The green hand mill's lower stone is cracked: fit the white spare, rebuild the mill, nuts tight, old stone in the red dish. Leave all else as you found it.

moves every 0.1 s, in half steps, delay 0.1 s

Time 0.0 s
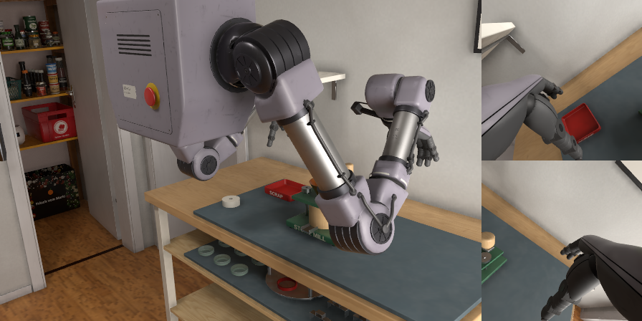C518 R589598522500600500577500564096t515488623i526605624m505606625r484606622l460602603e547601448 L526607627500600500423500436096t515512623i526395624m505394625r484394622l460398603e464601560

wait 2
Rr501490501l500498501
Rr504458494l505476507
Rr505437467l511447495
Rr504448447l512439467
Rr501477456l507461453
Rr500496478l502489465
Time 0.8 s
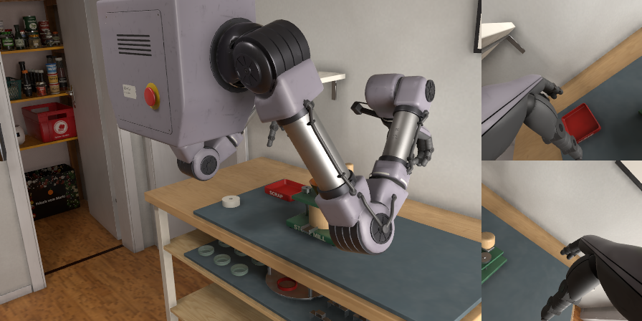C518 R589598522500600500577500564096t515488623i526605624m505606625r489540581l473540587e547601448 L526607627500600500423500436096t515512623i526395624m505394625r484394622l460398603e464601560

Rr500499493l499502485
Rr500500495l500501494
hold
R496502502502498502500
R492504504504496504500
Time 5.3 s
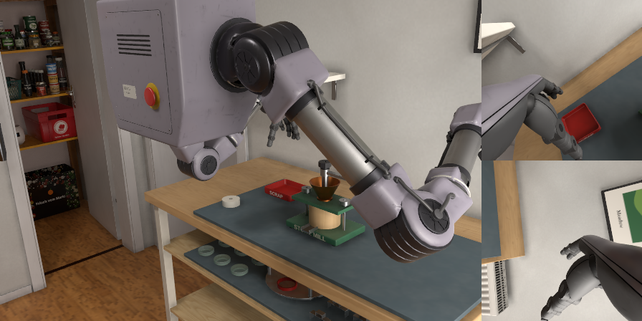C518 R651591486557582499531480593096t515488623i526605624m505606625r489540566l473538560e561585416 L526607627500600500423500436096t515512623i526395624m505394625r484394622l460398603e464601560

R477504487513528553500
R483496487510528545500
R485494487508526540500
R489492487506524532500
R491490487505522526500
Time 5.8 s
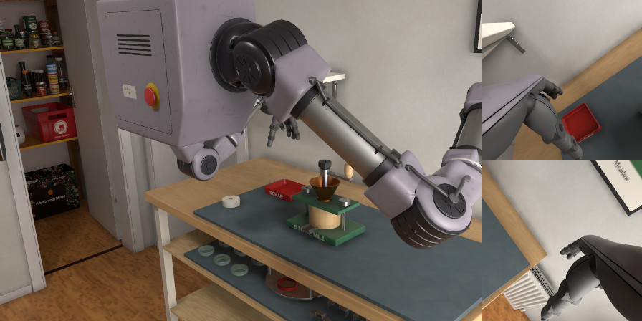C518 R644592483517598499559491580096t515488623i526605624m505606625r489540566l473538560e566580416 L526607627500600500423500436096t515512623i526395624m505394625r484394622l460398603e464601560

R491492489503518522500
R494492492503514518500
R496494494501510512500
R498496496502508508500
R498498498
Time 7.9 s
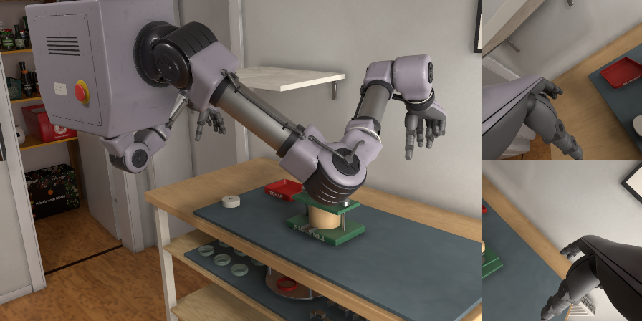C518 R592589534500600500559500581096t515488623i526605624m505606625r489540566l473538560e527577461 L455607661500600500434500425096t515512623i526395624m505394625r484394622l460398603e399601586

B479561526
B481556524
B483550522
B486541518
B489532514
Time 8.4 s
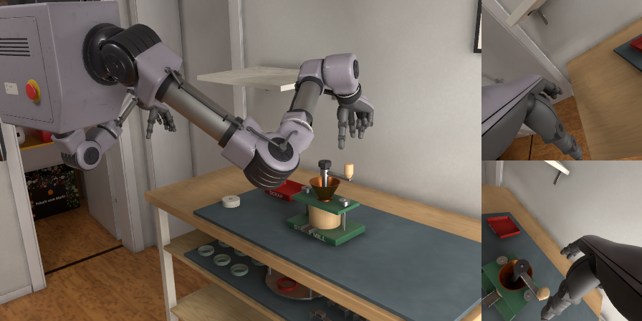C518 R562590558500600500552500585096t515488623i526605624m505606625r489540566l473538560e507577478 L416607674500600500441500420096t515512623i526395624m505394625r484394622l460398603e371601594

B493521509
B496511505
hold
hold
hold
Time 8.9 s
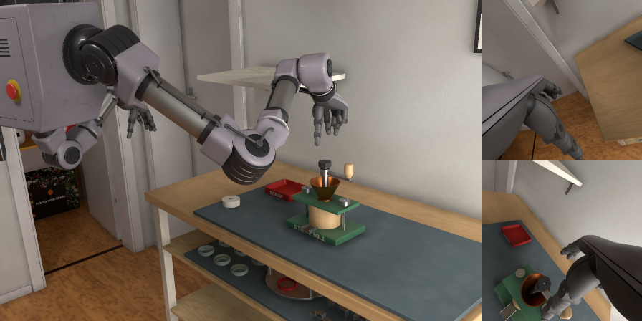C518 R551590567500600500550500587096t515488623i526605624m505606625r489540566l473538560e498577485 L401607678500600500443500418096t515512623i526395624m505394625r484394622l460398603e358601596

hold
hold
hold
hold
L500502500
R500498500e504504500 L500508500e500508500
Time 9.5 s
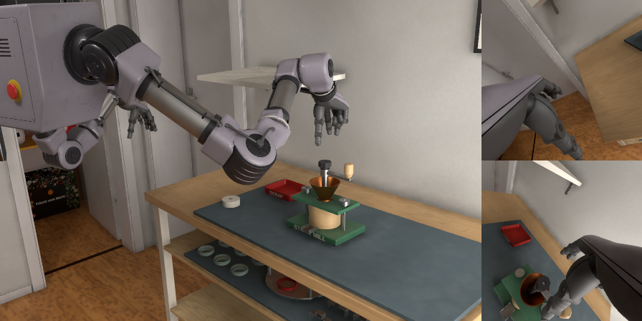C518 R551590567500600500550500587096t515488623i526605624m505606625r489540566l473538560e498577485 L401607678500600500443500418096t515512623i526395624m505394625r484394622l460398603e358601596

Re506510502 L500516500e500516500
Re510514505 L500524500e500526500
Re512518505 L500530500e500532500
Re514522507 L500536500e500538500
Re514524509 L500538500e500540500
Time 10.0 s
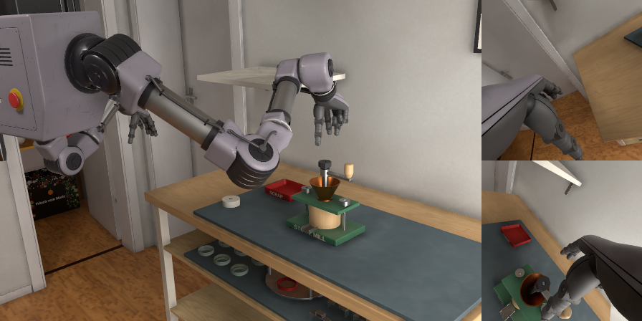C518 R551590567500600500550500587096t515488623i526605624m505606625r489540566l473538560e500581486 L401614678500600500443500418096t515512623i526395624m505394625r484394622l460398603e358608596

Re514524509 L500538500e500540500
Re513526511 L500540500e500540500
Re511524511 L500538500e500538500
R500500500e509520511 L500532500e500532500
Re508516508 L500524500e500524500
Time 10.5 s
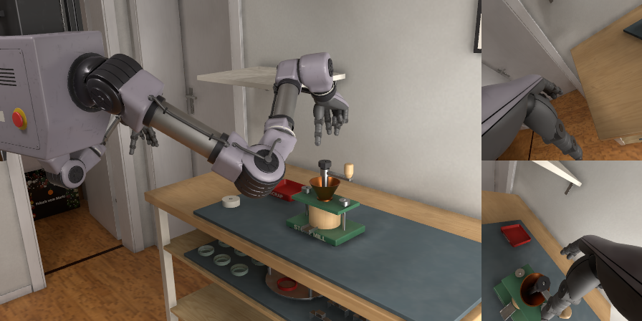C518 R551589567500600500550500587096t515488623i526605624m505606625r489540566l473538560e503587488 L401624678500600500443500418096t515512623i526395624m505394625r484394622l460398603e358618596

R500502500 L500516500e500516500
L500508500e500508500
hold
hold
R500504500500512500500t500501500i500499500m500499500
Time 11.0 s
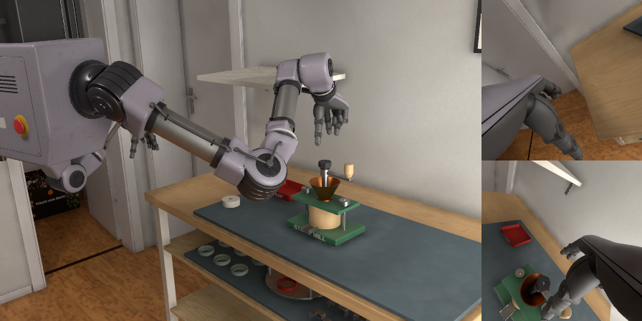C518 R551590567500600500550500587096t515488623i526605624m505606625r489540566l473538560e503588489 L401626678500600500443500418096t515512623i526395624m505394625r484394622l460398603e358620596

R500506500500524500500t500504501i500496501m500495500
R498508502500532500500t500507501i499493501m500492500
R498510502500536500500t500510501i499491501m500490500
R498510502500538500500t500511501i499490500m500490500
R498510502500540500500t500511500i499490500m500489500
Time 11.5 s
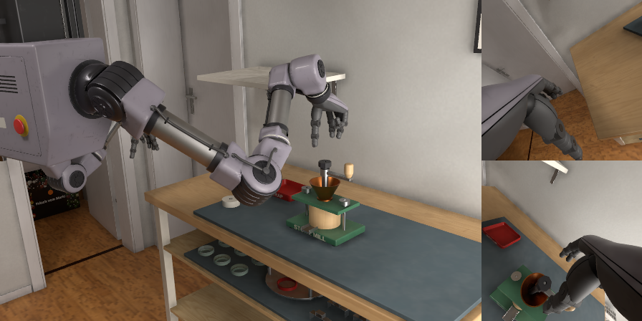C518 R551592567500600501572499570082t515499625i525594626m505595625r489540566l473538560e500595496 L401626678500600500443500418096t515512623i526395624m505394625r484394622l460398603e358620596

R500510502498538500500t500511500i499490500m500489500
R500512502498538500500t500511500i499490500m500489500
R500512502498538500500t500511500i499489500m500489500
R500514502498538500500t500506500i500499500m500497500l500500499
R498528502500528500500t501524496i499490499m500489498r500500498l500500498
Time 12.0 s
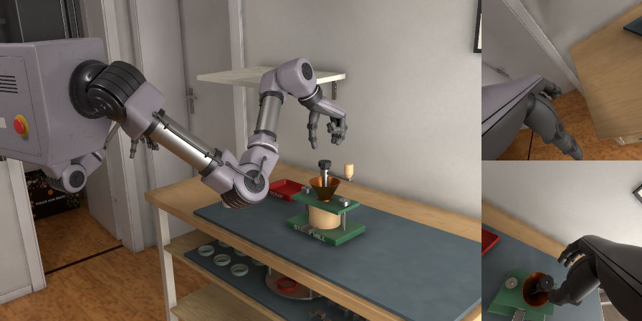C518 R551594567500600500591500541051t515514625i523580626m505580625r489540566l473538560e493602510 L401626678500600500443500418096t515512623i526395624m505394625r484394622l460398603e358620596

R498542502500518500500t500499500i500498500m500498500r500499500l500500499
R500558500t500498500i500497500r500500501l500500501
R500560500t499491501r500500501l500500501
R500546500
R500528498
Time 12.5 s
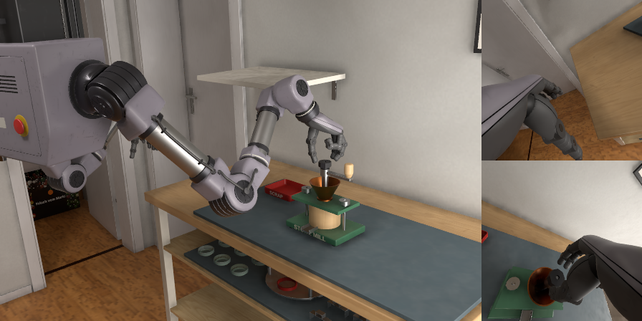C518 R551607567500600500594500534046t515517624i523577626m505577625r489540566l473538559e486608509 L401626678500600500443500418096t515512623i526395624m505394625r484394622l460398603e358620596

R500514500
hold
R500502500
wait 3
Rt500503500i500497500m500498500
Rt500506500i499494500m500495500
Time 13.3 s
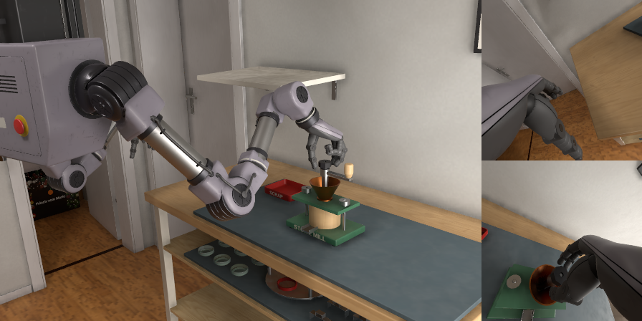C518 R551609567500600500594500534045t515517624i523576626m505577625r489540566l473538559e486609508 L401626678500600500443500418096t515512623i526395624m505394625r484394622l460398603e358620596

Rt500509500i499491500m500491500
Rt500510500i499494500m500490500
Rt500503500i499494500m500495500
Rt500499500i500498500m500499500
Rt502515496i499490497m500493497r500500498l500500499
Rt503532488i499483494m500485493r500500497l500500497
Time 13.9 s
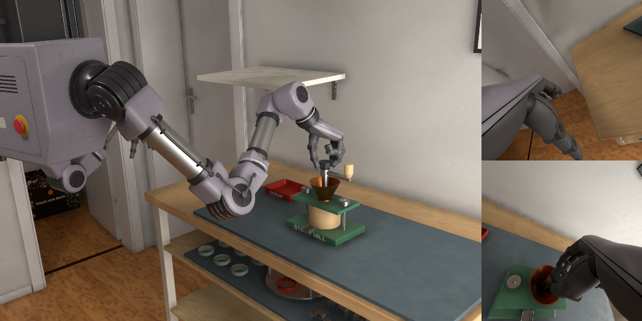C518 R551609567500600500594500534030t515524624i522568626m505568625r489540566l473538559e486609508 L401626678500600500443500418096t515512623i526395624m505394625r484394622l460398603e358620596

Rt504538485i498480493m500483492r500500497
Rt503530489i499484495m500486495r500500497
R500500500500496500500r500500497l500500498
R500500500500476500500r500500497l500500498
R500500500500452500500t504528490m500487495r500500497l500500498
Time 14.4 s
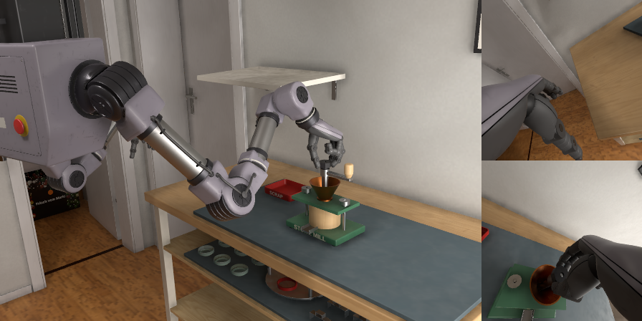C518 R550609567500600500593500536027t514526624i522567625m505568625r489540561l473538556e486609508 L401626678500600500443500418096t515512623i526395624m505394625r484394622l460398603e358620596

R502500498500440500500m500486494r500501497l500500498
R500500498500436500500t503531488i499483495m500485494l500501498
R500500500500436500500t503534486i499482494m500484493r500501498l500501498
R500500500502436500500t502535485i498481493r500501498l500501498
R500500500502436502500t502534486
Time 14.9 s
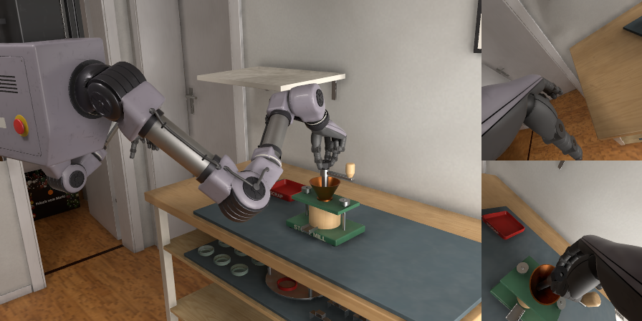C518 R550609567500600499557500582026t516526624i522567625m505567625r488541557l473539552e496599488 L401626677500600500443500418096t515512623i526395624m505394625r484394622l460398603e358620596

R500500500502436502500i499481494r500501499l500501499
R500500500502436500500
R500500500502440500500t502532487i499483494m500485494r500501499l500501499
R500500500500460500500t502530489i499483495m500486495
Rt502526491i499486496m500488496
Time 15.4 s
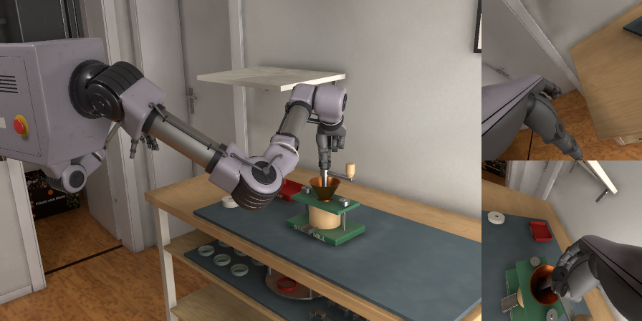C518 R550609567500600500512500599026t515526624i522567625m505567625r488543556l472540551e501592485 L401626677500600500443500418096t515512623i526395624m505394625r484394622l460398603e358620596

Rt501523493i499488497m500490497
Rt500519495i499489497m500491497
Rt500514497i499492498m500493498
Rt500505499i500497499m500498499
Rt500501500i500501500m500501500
Rt500500499
Ri500501500m500501500
Rt500500499m500501500
Rt500498500i500503500m500503500
Rt500493500i501507500m500506500r500499503l500499502
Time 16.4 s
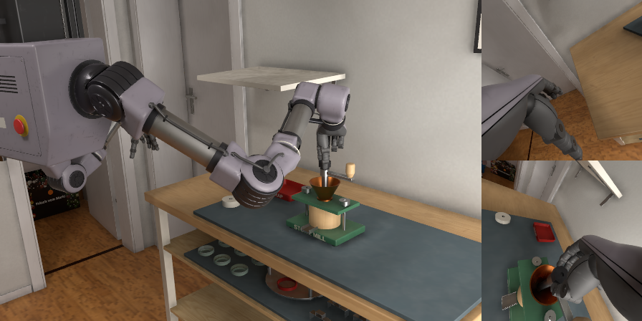C518 R550609567500600500509500600032t515523624i523570625m505570625r488543555l472540551e501591486 L401626678500600500443500418096t515512623i526395624m505394625r484394622l460398603e358620596

Rt500490501i501509500m500509500r500499505l501498505
Rt500490501i501510500m500511500r500499505l501498507
Rr500499505
Rm500503500r500499505l500500504
Rr500499505
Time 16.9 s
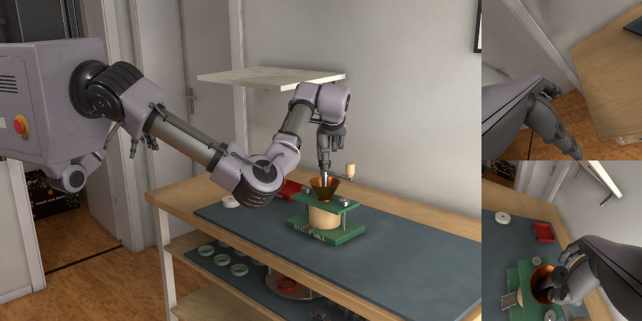C518 R550609567500600500509500600056t515512625i524582626m505583625r489541563l473538558e501591486 L401626678500600500443500418096t515512623i526395624m505394625r484394622l460398603e358620596

hold
R500498502
R502498506
R507496514
R525498521
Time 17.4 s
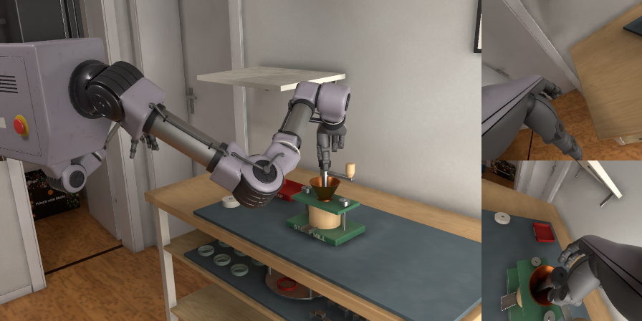C518 R551608568500600500509500600056t515511625i524582626m505582625r489540566l473538559e501592489 L401626677500600500443500418096t515512623i526395624m505394625r484394622l460398603e358620596

R538498530
R532500544
R513500557
R485500555
R464500546t502504500
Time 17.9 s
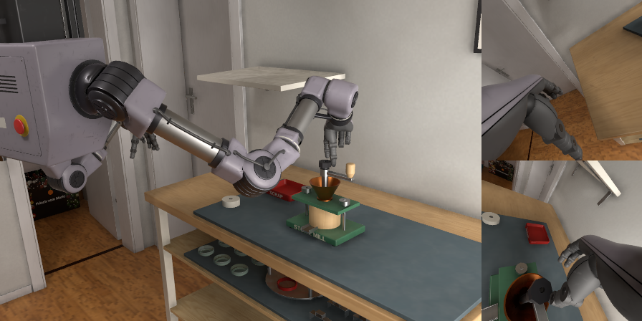C518 R557608578500600500509500600059t512508624i524582625m505582625r489540566l473538559e501593505 L401626677500600500443500418096t515512623i526395624m505394625r484394622l460398603e358620596

R451502519t504504500
R448504491t505501500
R466502462
R489500449t501497500
R515500451t499496500
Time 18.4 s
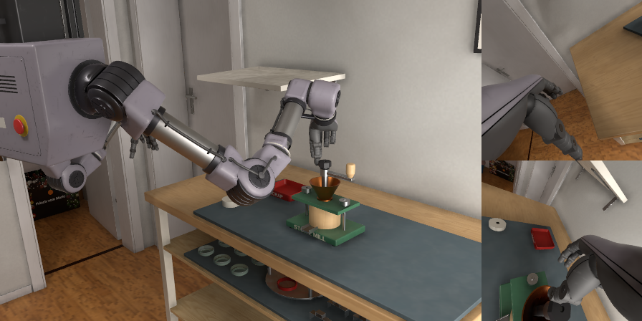C518 R547608577500600500509500600050t519517624i524582625m505582625r489540566l473538559e498597499 L401626678500600500443500418096t515512623i526395624m505394625r484394622l460398603e358620596

R536500460t496493500
R551500483t494492500
R558498509t491494500
R540498538t491502500
R515498555t494505500
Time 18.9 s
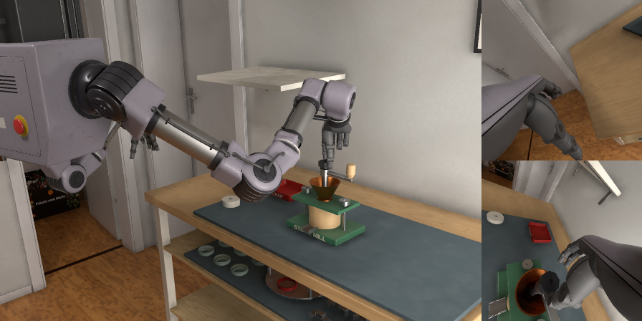C518 R557608575500600500510500600062t514505624i524582625m505582625r489540566l473538559e501593502 L401626677500600500443500418096t515512623i526395624m505394625r484394622l460398603e358620596

R485500549t497506500
R464500538t500506500
R453500512t502504500
R453502485t504502500
R466502460t505499500
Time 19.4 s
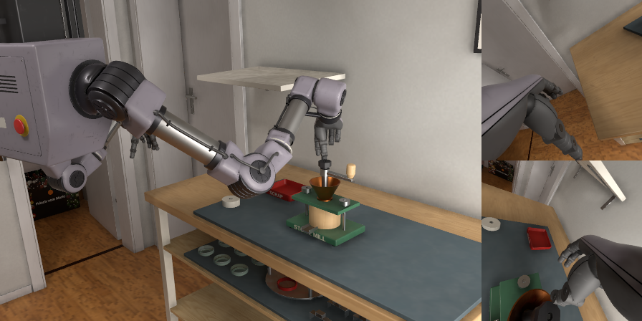C518 R548608581500600500509500600052t512515624i524582625m505582625r489540566l473538559e498597507 L401626678500600500443500418096t515512623i526395624m505394625r484394622l460398603e358620596

R487502449
R515502449t502493501
R538500460t498491501
R553500483t495491500
R558500509t492494500
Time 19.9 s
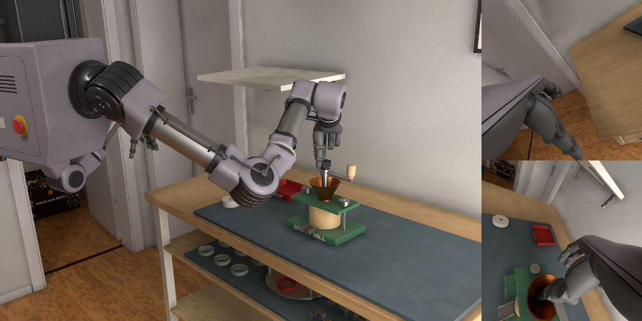C518 R552609572500600499510501600061t521506625i524582625m505582625r489540566l473538559e501593495 L401626677500600500443500418096t515512623i526395624m505394625r484394622l460398603e358620596

R540498538t492501500
R513498553t494505500
R485500549t497506500
R466500538t501508500
R453500514t504508500
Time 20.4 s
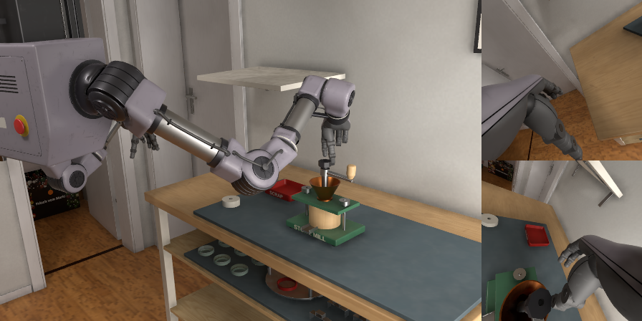C518 R554608582500600500509500600058t509509624i524582625m505582625r489540566l473538559e499595510 L401626678500600500443500418096t515512623i526395624m505394625r484394622l460398603e358620596

R450502489t506505500
R464502462t506501500
R487502447t505497501
R515502449t503494501
R536502458t499491501
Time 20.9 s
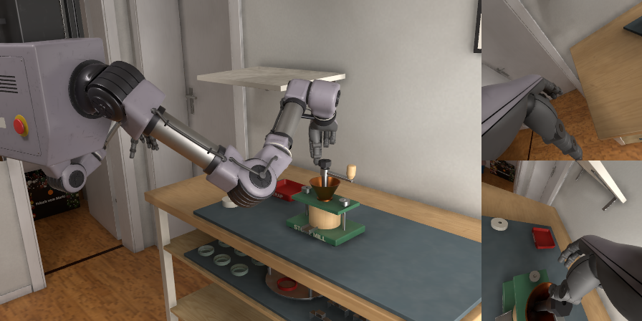C518 R547608575500600500509500600049t520518624i524582625m505582625r489540566l473538559e499596496 L401626678500600500443500418096t515512623i526395624m505394625r484394622l460398603e358620596

R553500483t495491500
R558500509t493492500
R542498538t492500500
R515498555t493505500
R485498551t495508500
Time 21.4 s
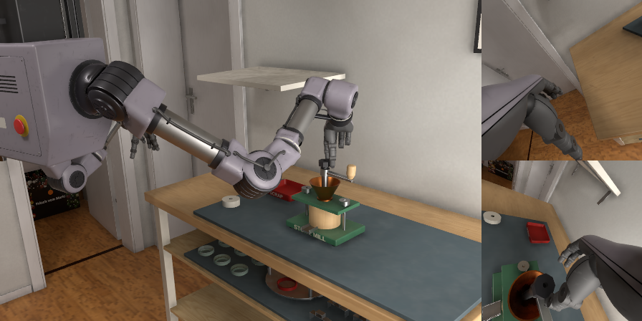C518 R557608577500600500510500600065t513502624i524582625m505582625r489540566l473538559e501593506 L401626677500600500443500418096t515512623i526395624m505394625r484394622l460398603e358620596

R464500540t499510500
R451500513t503509500
R450502489t505506501
R466502462t506501501
R487504449t505497501
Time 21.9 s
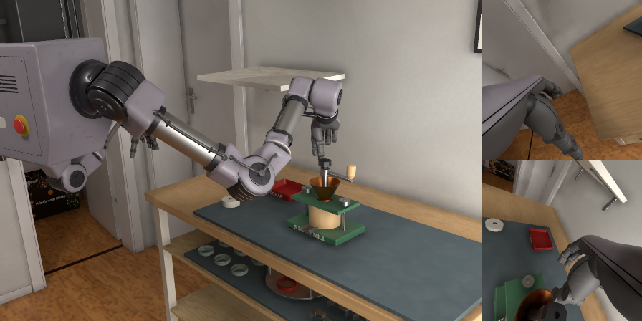C518 R547608580500600500509500600048t513519624i524582625m505582625r489540566l473538559e498597504 L401626678500600500443500418096t515512623i526395624m505394625r484394622l460398603e358620596

R513502447t503493500
R536504456t500490500
R553500483t496490500
R560498509t492492500
R542496538t491500500
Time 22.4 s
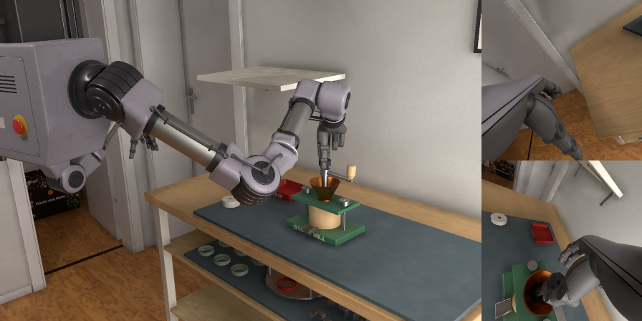C518 R555608572500600499510501600062t517505624i524582625m505582625r489540566l473538559e501593498 L401626677500600500443500418096t515512623i526395624m505394625r484394622l460398603e358620596

R513500555t495504500
R483502549t497504500
R464500536t500504500
R453500512t502503500
R453502487t504500500
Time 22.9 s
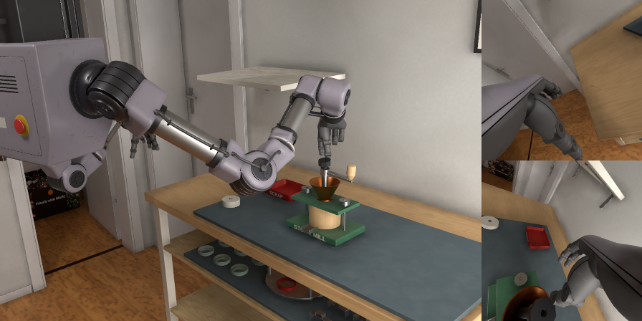C518 R552608583500600500509500600056t511512624i524582625m505582625r489540566l473538559e499595510 L401626678500600500443500418096t515512623i526395624m505394625r484394622l460398603e358620596

R468502462
R489502447t502497500
R517500449
R538498462t498497500
R553498489
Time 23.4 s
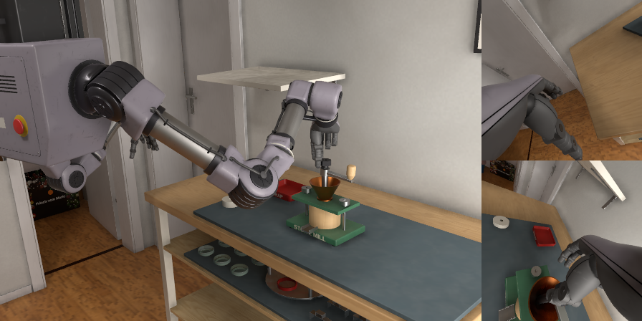C518 R549609572500600499510501600060t518508624i524582625m505582625r489540566l473538559e500594494 L401626677500600500443500418096t515512623i526395624m505394625r484394622l460398603e358620596

R553496515t497503500
R534498540t498504500
R513500553t500505501
R485500549t501505501
R466500536t502503501
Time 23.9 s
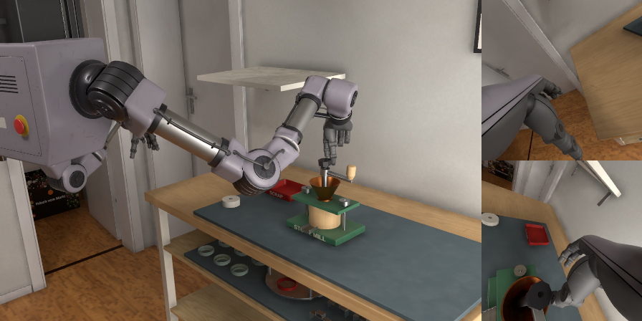C518 R556608581500600500509500600056t513512625i524582625m505582625r489540566l473538559e500594509 L401626678500600500443500418096t515512623i526395624m505394625r484394622l460398603e358620596

R453500512t502501500
R454502492
R471500486t501498499
R488500493
hold
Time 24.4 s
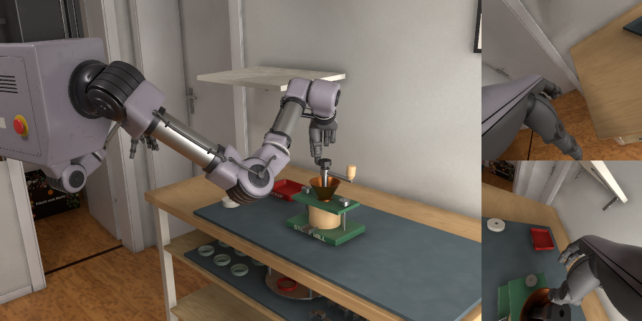C518 R547608580500600500509500600055t515512624i524582625m505582625r489540566l473538559e497598505 L401626677500600500443500418096t515512623i526395624m505394625r484394622l460398603e358620596

hold
R499500476
R500500454
R517500449
R532500456t497498500
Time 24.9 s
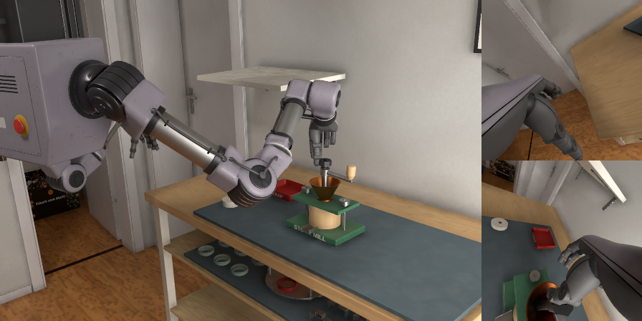C518 R547608574500600500510500600057t519511624i524582625m505582625r489540566l473538559e499595496 L401626677500600500443500418096t515512623i526395624m505394625r484394622l460398603e358620596

R528498465t495500500
R510496470
R497500478t499502500
R497500486
Rt501501500
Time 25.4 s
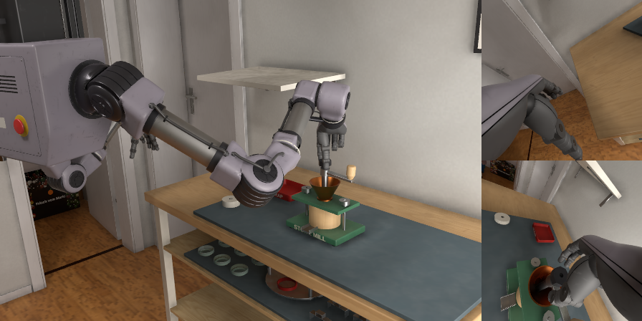C518 R550608567500600500509500600056t514511624i524582625m505582625r489540566l473538559e501591488 L401626677500600500443500418096t515512623i526395624m505394625r484394622l460398603e358620596

hold
R500500498
hold
hold
hold
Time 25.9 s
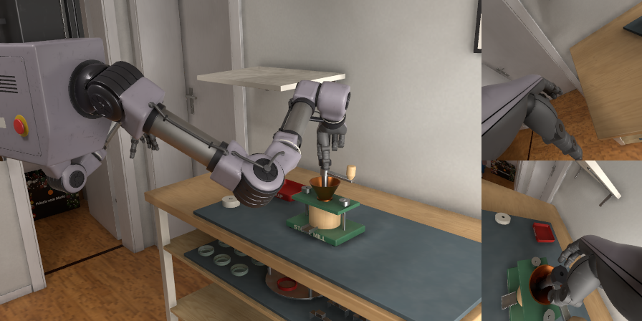C518 R550608567500600500509500600056t515511624i524582626m505582625r489540566l473538559e502590486 L401626678500600500443500418096t515512623i526395624m505394625r484394622l460398603e358620596

Rt500502500i500498500m500498500
Rt500505500i500495500m500495500
Rt500509500i499492500m500492500
Rt500511500i499490500m500490500
Rt500511500i499489500m500489500
Rt500508500i499494500m500495500
Rt500502500i500495500m500496500
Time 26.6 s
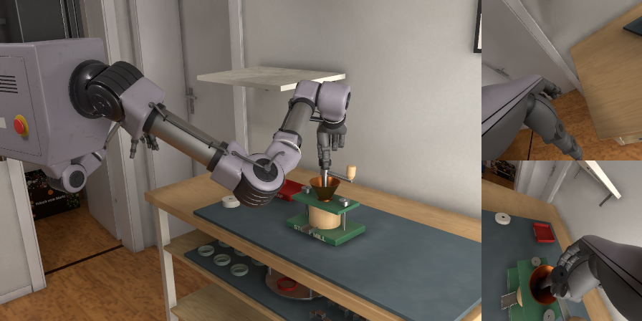C518 R550608567500600500509500600031t515524624i522570626m505569626r489540566l473538559e502590486 L401626678500600500443500418096t515512623i526395624m505394625r484394622l460398603e358620596

Ri500497499m500498499
Rt501508498i500494498m500495498r500500498l500500498
Rt502515496i499492498m500493497r500500497
Rt502516496m500493498l500500497
Rt502516496i499491498m500492498r500500497
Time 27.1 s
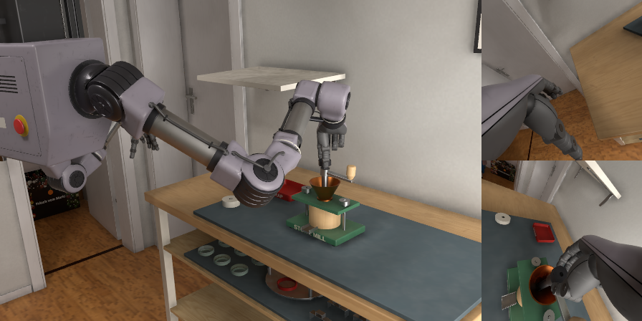C518 R550608567500600500509500600028t515525624i522568625m505568625r489541563l473538557e502590486 L401626678500600500443500418096t515512623i526395624m505394625r484394622l460398603e358620596

Ri499490498r500500497l500500498
R500498500l500500498
R500494500r500500497l500500498
R500492500
R500492500r500501497l500501498
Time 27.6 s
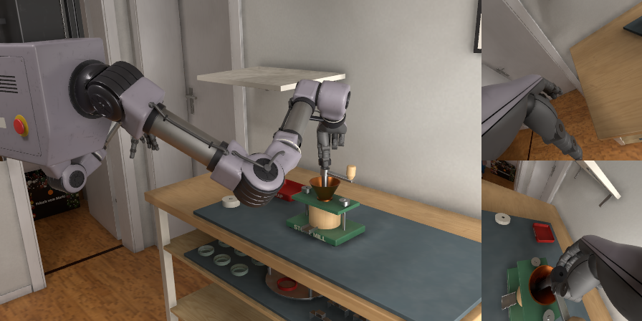C518 R550607567500600500509500600028t515525624i522568626m505567625r489541559l473538554e502590486 L401626678500600500443500418096t515512623i526395624m505394625r484394622l460398603e358620596

hold
hold
Rt501516496r500501498l500501498
hold
hold
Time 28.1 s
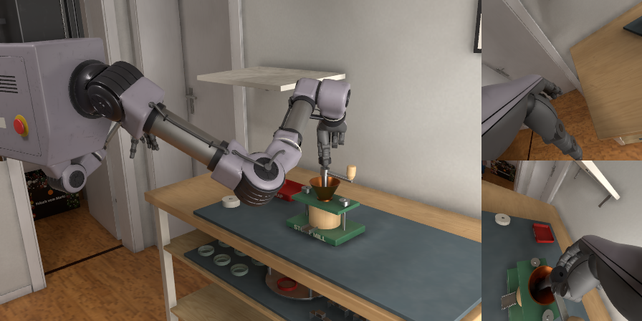C518 R550606567500600500509500600027t514525624i522568626m505567625r488542556l472539551e502590486 L401626678500600500443500418096t515512623i526395624m505394625r484394622l460398603e358620596

R500486500
R502468498
R510448495
R519440489500502500500
R527454485500514500500
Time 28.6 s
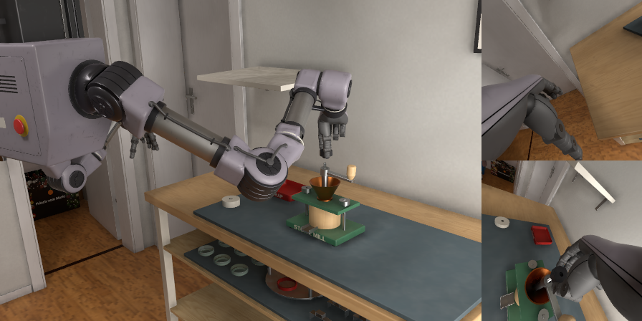C518 R552599566500600500509500600027t514525624i522568626m505567625r488542556l472540551e504587487 L401626678500600500443500418096t515512623i526395624m505394625r484394622l460398603e358620596

R531474482500526500500
R539490474500534502500
R548496468500536500500
R556500465500538500500
R558502461500540500500
